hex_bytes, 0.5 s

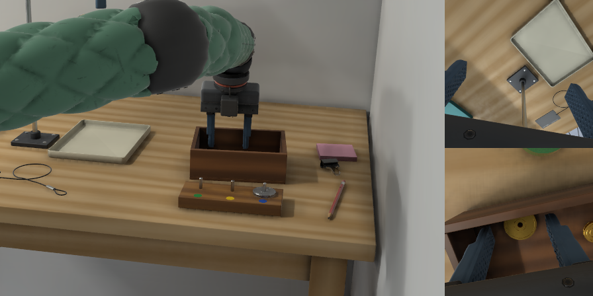R 30 494 1398, 1 99 17, 100 0 -5, 57. L -267 248 1575, 0 100 0, 46 0 -89, 110. Camera 536, 1 34 94, 100 -3 0

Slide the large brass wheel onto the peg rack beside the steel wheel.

7D08048E78008008007A58007FF800800800800000
